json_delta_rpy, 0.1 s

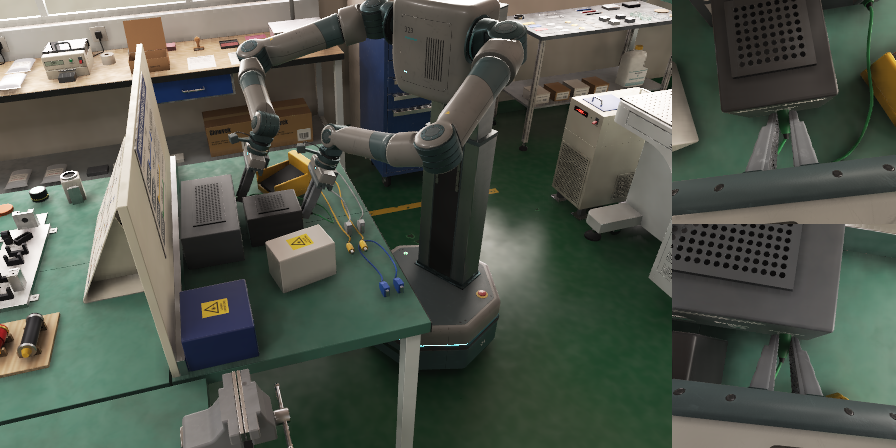R 668 -298 47, 36 -21 -91, -51 -86 0, 17. L 593 -73 49, 36 -21 -91, -51 -86 0, 16. Base. Camera 1463 985 968, -56 -59 -58, -71 71 -4

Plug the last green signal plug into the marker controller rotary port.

{"right": {"position": {"x": 0.0, "y": 0.3, "z": 0.2}, "rotation": {"roll": 0.1, "pitch": 0.1, "yaw": -0.1}, "grip": 0.22}, "left": {"position": {"x": -0.4, "y": 0.2, "z": 0.0}, "grip": 0.22}}
